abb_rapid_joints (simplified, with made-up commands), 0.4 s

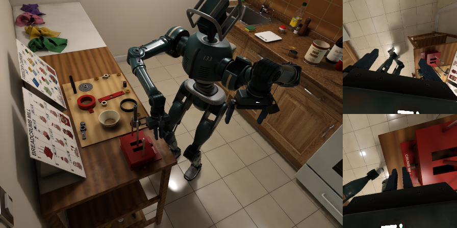R joints 92 3 -102 75 -86 64 2, 495 96 84, 10 23 -97, 94 -34 2, 14. L joints 150 49 -130 65 -62 114 -125, 438 432 433, 0 1 -100, 72 -69 0, 110. Torso joints 408. Base. Camera 1060 568 989, -57 -42 -71, -67 74 10
T_ROB_R: MoveAbsJ [92.4,3.0,-102.4,75.2,-85.9,64.1,1.5], v10, fine, tool0;
T_ROB_R: g_MoveTo 14.3;
T_ROB_L: MoveAbsJ [150.0,49.3,-129.8,65.3,-61.9,113.8,-125.2], v10, fine, tool0;
T_ROB_L: g_MoveTo 110.0;
Set_torso [407.7];
Set_base [0.0,0.0,0.0];

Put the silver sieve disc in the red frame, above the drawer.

T_ROB_R: MoveAbsJ [103.0,6.5,-95.8,78.4,-78.5,73.2,4.8], v300, fine, tool0;
T_ROB_L: MoveAbsJ [150.0,49.2,-129.8,65.2,-61.9,113.9,-125.2], v10, fine, tool0;
Set_torso [406.8];
Set_base [-0.2,0.0,0.0];
